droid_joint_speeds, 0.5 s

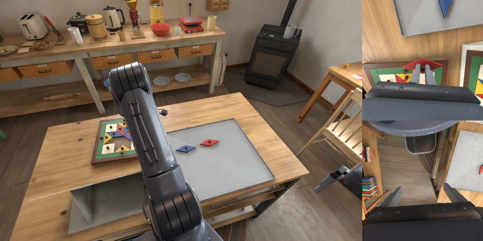R joints -45 24 -4 87 -13 83 45, 378 2 398, 0 0 -100, 0 100 0, 110. L joints 86 32 9 87 -12 43 82, 142 666 94, 0 -1 -100, -44 -90 1, 12. Torso joints 587. Base. Head 62 46. Camera 10 72 802, 33 61 -72, 88 -47 0

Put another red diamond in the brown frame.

[0.00, 0.00, 0.00, 0.00, 0.00, 0.00, 0.00, 0.00, 0.39, 0.16, -0.03, -0.34, 0.23, 0.14, 0.04, 0.93, -0.001, 0.000, 0.000, 0.000, 0.00, 0.00]
